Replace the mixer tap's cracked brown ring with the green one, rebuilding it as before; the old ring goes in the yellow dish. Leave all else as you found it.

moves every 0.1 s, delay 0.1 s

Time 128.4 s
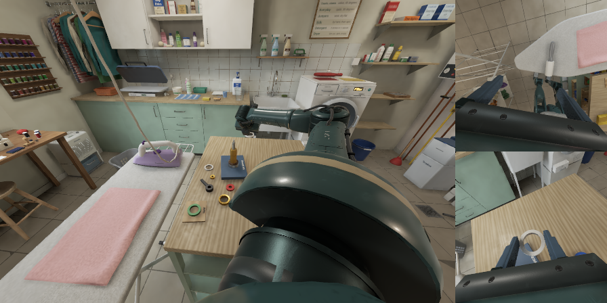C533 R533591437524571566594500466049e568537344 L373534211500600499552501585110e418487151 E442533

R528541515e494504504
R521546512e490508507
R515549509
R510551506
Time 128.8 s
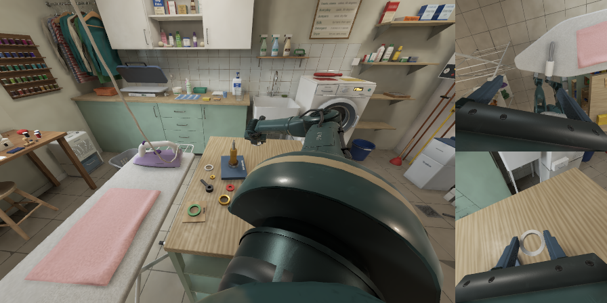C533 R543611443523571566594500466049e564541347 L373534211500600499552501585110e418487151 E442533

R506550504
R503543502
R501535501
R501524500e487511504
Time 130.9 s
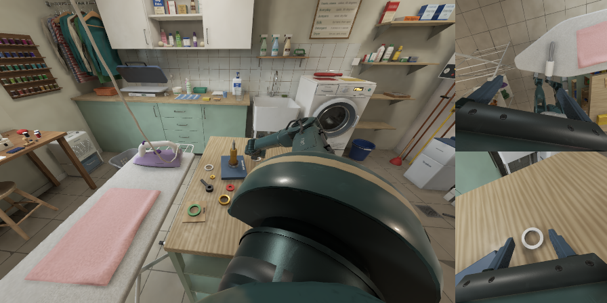C533 R543623439524571567594500466069e563542347 L373534211500600499552501585110e418487151 E442533

R492447493
R485449489
R479453485
R472458480
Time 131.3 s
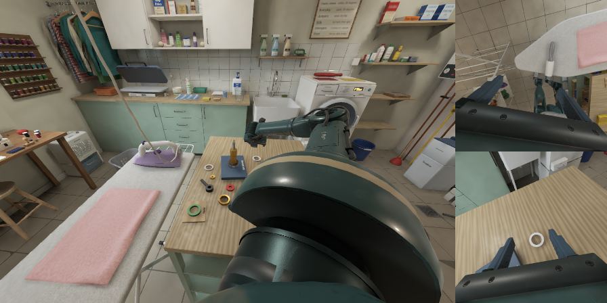C533 R540604436524571567594500466069e569537344 L373534211500600499552501585110e418487151 E442533

R467463477
R463469474
R461475472
R460484471
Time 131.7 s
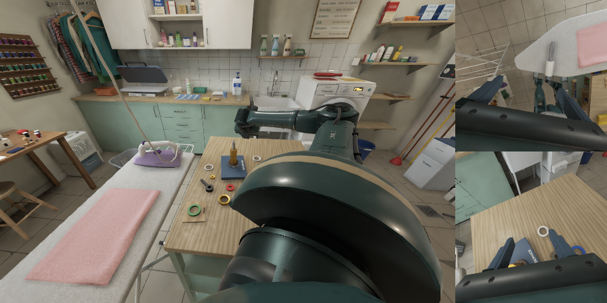C533 R527587426524570567594500467069e571536342 L373534211500600499552501585110e418487151 E442533

R461493472
R466507475
R471522479
R478538485
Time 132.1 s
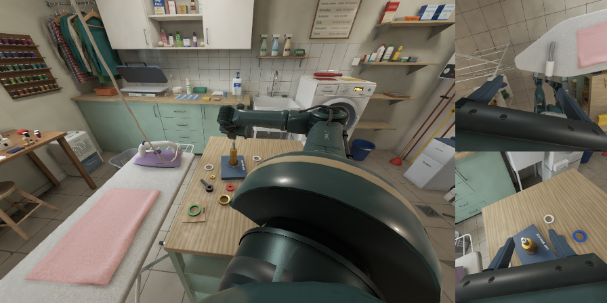C533 R509585413524570567594500467069e564539347 L373534211500600499552501585110e418487151 E442533

R485547489
R492547494
R496541497
R498530499
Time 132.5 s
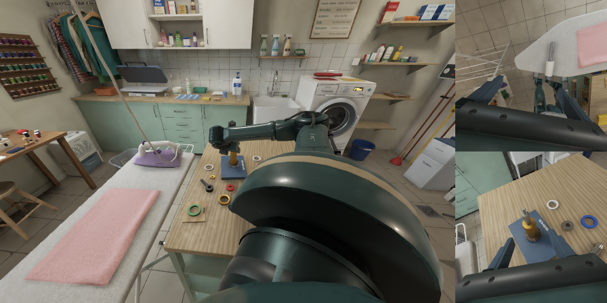C533 R504603409524570567594499466069e559544349 L373534211500600499552501585110e418487151 E442533

R499520499
R500509499
R500503500
hold
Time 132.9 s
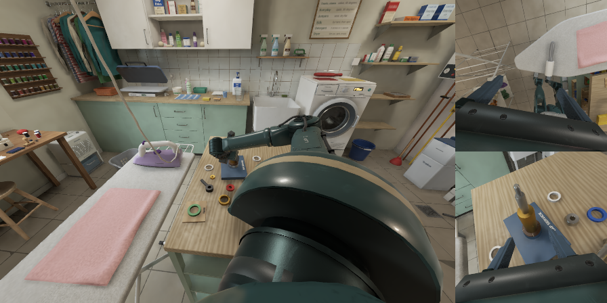C533 R503611408524571567594500466069e557545350 L373534211500600499552501585110e418487151 E442533

R500500500
R500501501
R503507507
R506515514
R508521520
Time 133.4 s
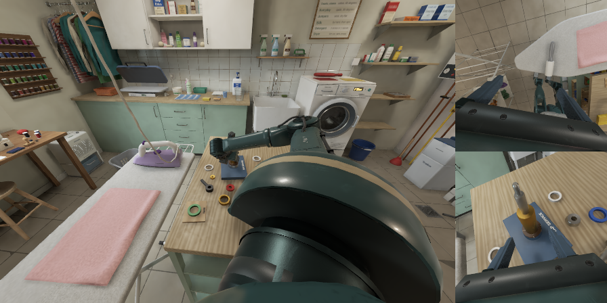C533 R505614411524571567594500466069e556546350 L373534211500600499552501585110e418487151 E442533

R508524523e491505503
R507522520e489504504
R506516516e493504502
R504510510500500501500
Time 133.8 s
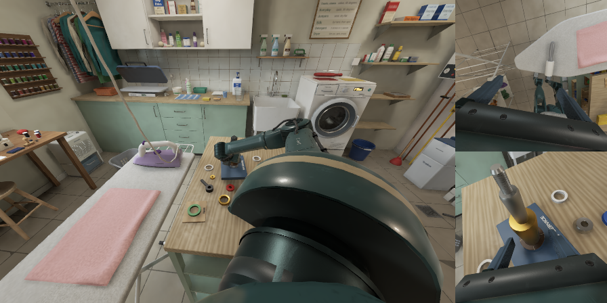C533 R507623420524571566594500466069e552548351 L373534211500600499552501585110e418487151 E442533

R503507507
hold
hold
R500500500
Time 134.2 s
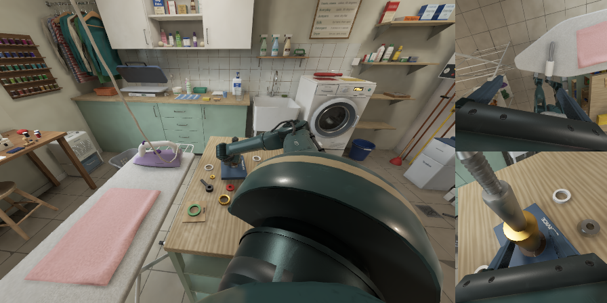C533 R508625422524571566594500466069e552549351 L373534211500600499552501585110e418487151 E442533

R500500500500500500475
hold
hold
hold
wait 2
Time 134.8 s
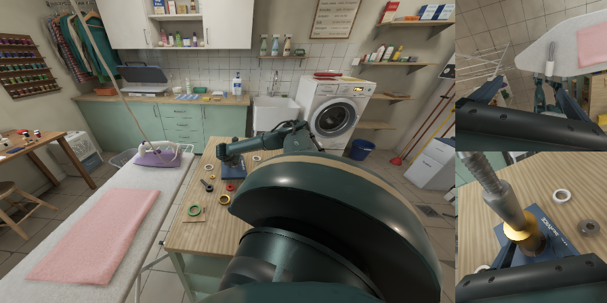C533 R508625422524571566594500466054e552549351 L373534211500600499552501585110e418487151 E442533

hold
hold
R500500500500500500492
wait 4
R500492500
R500483500
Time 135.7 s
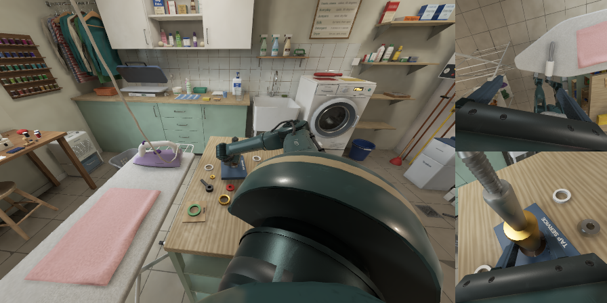C533 R508625422524571566594500466050e552549351 L373534211500600499552501585110e418487151 E442533

R500469500
R501459500
R500453500
R500451500
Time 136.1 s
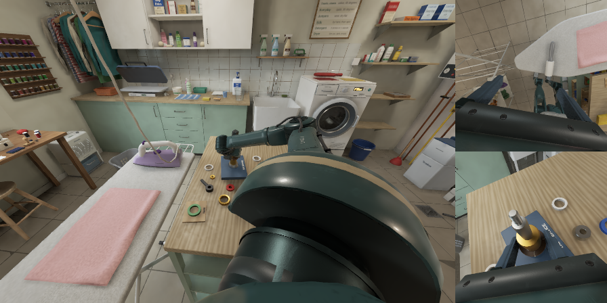C533 R508613422523571566594500466050e556545350 L373534211500600499552501585110e418487151 E442533

R500450500
R500451500
R500456500
R501462500
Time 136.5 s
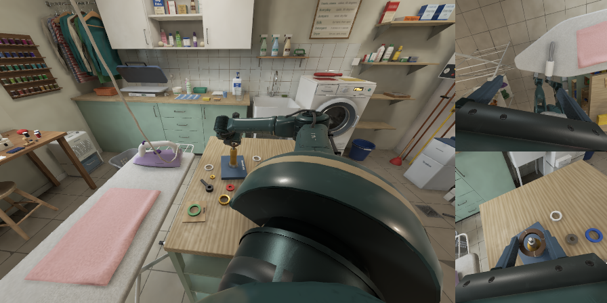C533 R508589422523571567594500467050e561541349 L373534211500600499552501585110e418487151 E442533

R501473501
R500483501
R499492500
hold
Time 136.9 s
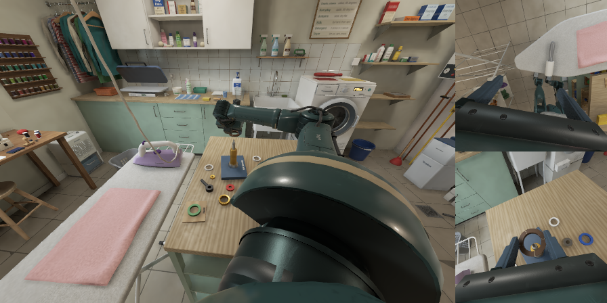C533 R508579422524571566594500466050e561540348 L373534211500600499552501585110e418487151 E442533

R500500500
hold
B499500499
B493501491
B481503475
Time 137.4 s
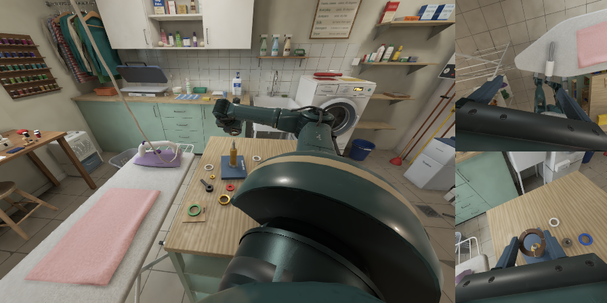C533 R508578422524571567594500466050e562540348 L373534211500600499552501585110e418487151 E442533

B468505458
B457507444
B451509435
B449510432
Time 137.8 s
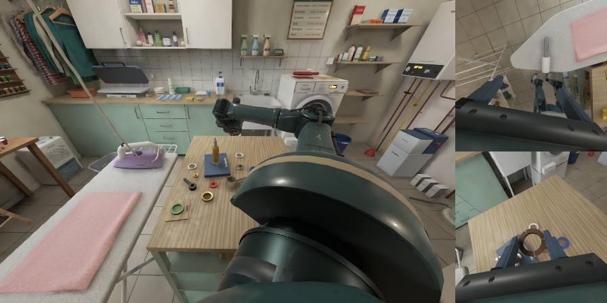C533 R508578422524571566594500466050e566540345 L373534211500600499552501585110e418487151 E442533

B451509436
B458507444
B468505457
B480503473
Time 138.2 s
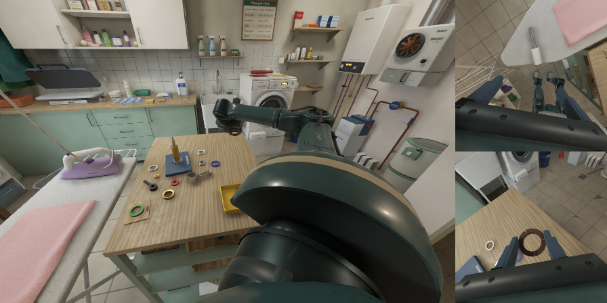C533 R508578422523571567594501466050e563540347 L373534211500600499552501585110e417487152 E442533

hold
hold
hold
hold
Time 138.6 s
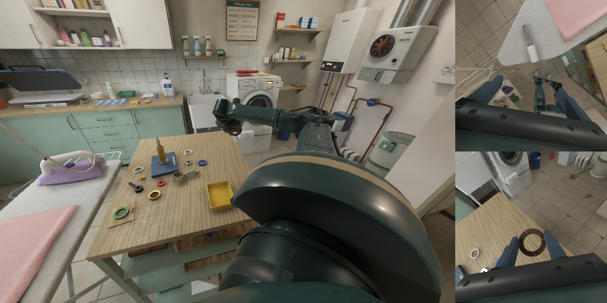C533 R508578422524571567594500466050e561540348 L373534211500600499552501585110e418487151 E442533

hold
hold
hold
R499493499
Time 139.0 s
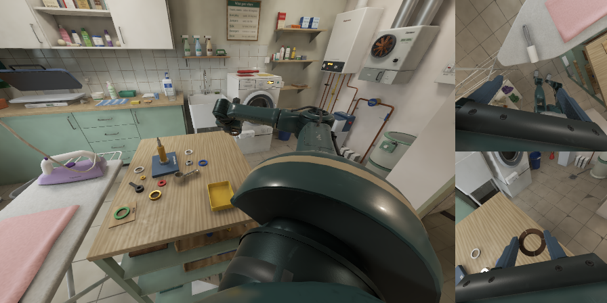C533 R508578422524571567594500466050e561540348 L373534211500600499552501585110e418487151 E442533

R500487497498498501500
R498494489488489503500
R496508481478478505500
R494517478471469504500
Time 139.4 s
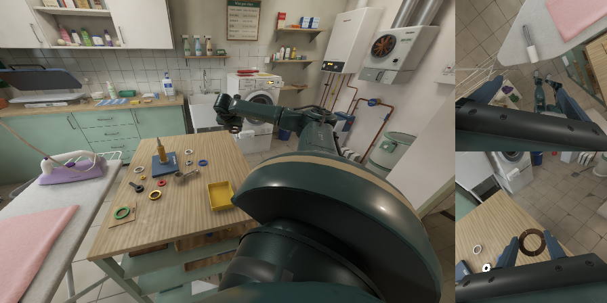C533 R508576419515579560597499477050e565538346 L373534211500600499552501585110e418487151 E442533

R493520478469464502500
R492522478470460497500
R492522477474457494500
R491522475479455491500
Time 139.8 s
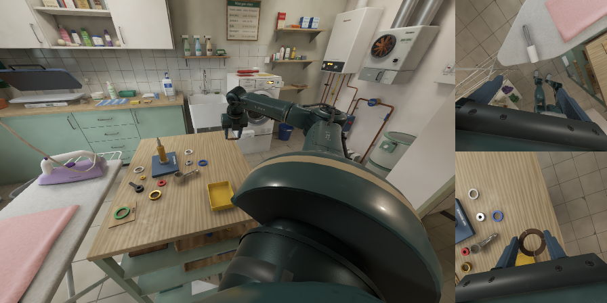C533 R505585409494597522595499531050e563538347 L373534211500600499552501585110e418487151 E442533

R492522475485453491500
R493522474492451493500
R494521474497450496500
R495520473501450502500
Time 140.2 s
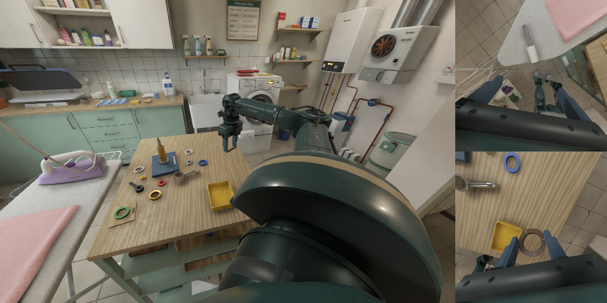C533 R502594398499600501553500585050e560540349 L373534211500600499552501585110e418487151 E442533

R496520474502451509500
R497520474500453516500
R498519475498455521500
R499518476494458524500e516495490
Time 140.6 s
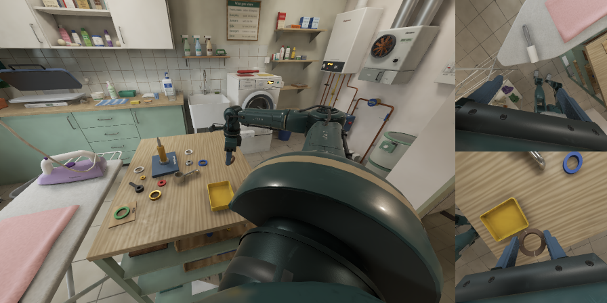C533 R500603387483599496485501599050e570536343 L373534211500600499552501585110e418487151 E442533

R500517477490461525500e505503498
R500518478485463526500
R499518479482466525500
R498516482484475519500
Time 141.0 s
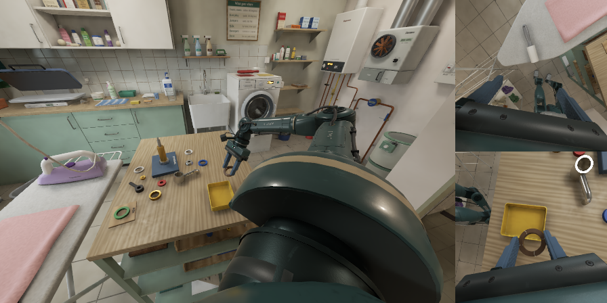C533 R500610378461587468439502579050e570537343 L373534211500600499552501585110e418487151 E442533

R498512487489485511500
R499506492495493505500
hold
hold
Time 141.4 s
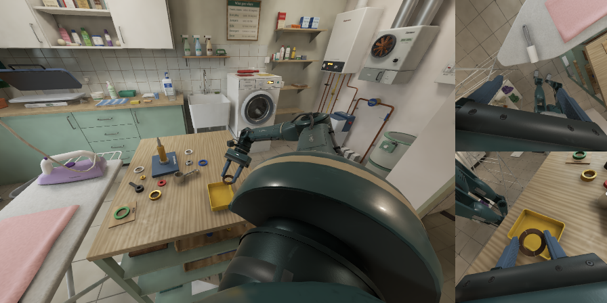C533 R500615372457571444420500560050e562542348 L373534211500600499552501585110e418487151 E442533

R500500500
hold
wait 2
R493505495
R485511489
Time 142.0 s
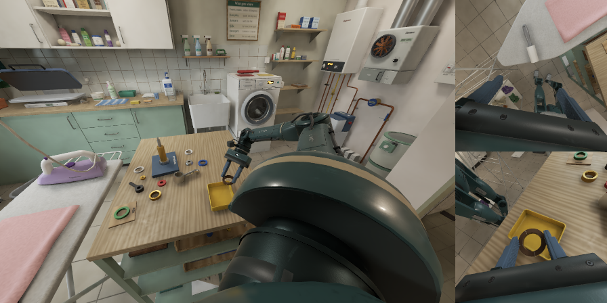C533 R499615371457571444420500561050e562542348 L373534211500600499552501585110e418487151 E442533

R480518485
R480523485
R487527490
R494528495
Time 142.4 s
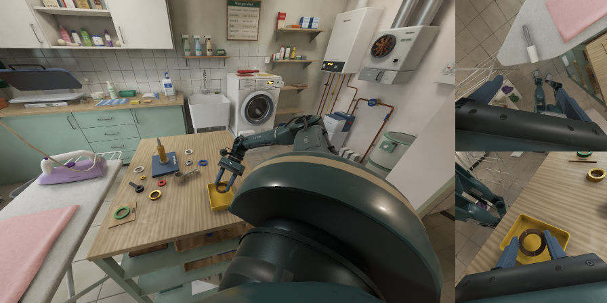C533 R492625366457571444420500560050e558546349 L373534211500600499552501585110e418487151 E442533

R499524499
R500518500
R500512500
R500508500
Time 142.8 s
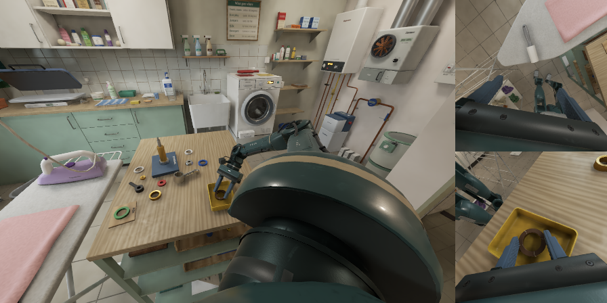C533 R491633365457571444420500560050e554549350 L373534211500600499552501585110e418487151 E442533

hold
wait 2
R500500500
hold
hold
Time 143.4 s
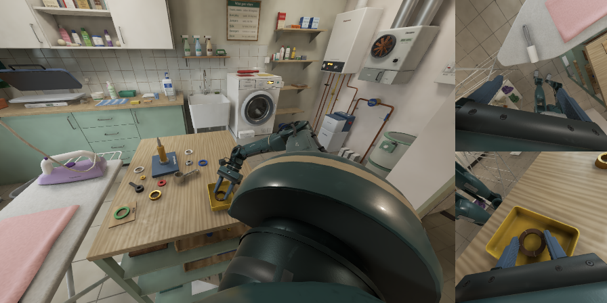C533 R491633365457571444420500561050e554549350 L373534211500600499552501585110e418487151 E442533

hold
R500500501500500500514
hold
hold
hold
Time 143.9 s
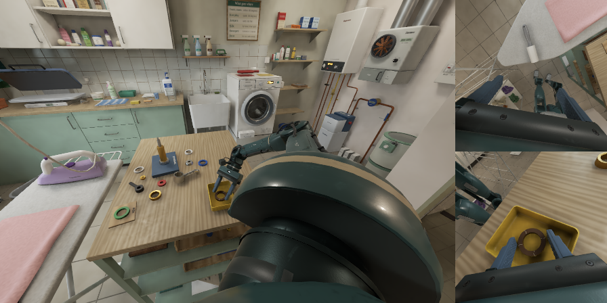C533 R491633365457571444420500561064e554549351 L373534211500600499552501585110e418487151 E442533

hold
R500489500
R499474500500499500512
R499459497
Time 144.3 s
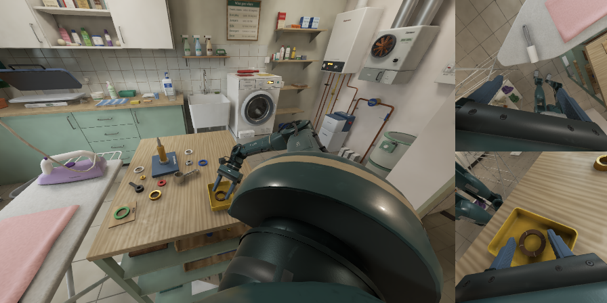C533 R491628365457571443420500560066e556547350 L373534211500600499552501585110e418487151 E442533

R499449493500498500500
R498444491500498500500
R498444489500497500500
R498445488499497500500
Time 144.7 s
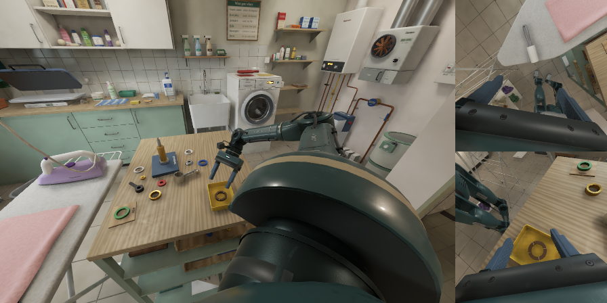C533 R490606362459571443418500558076e565540346 L373534211500600499552501585110e418487151 E442533

R497445488499497500500
R498450488499497500500
R498457490
R498467492499499501500
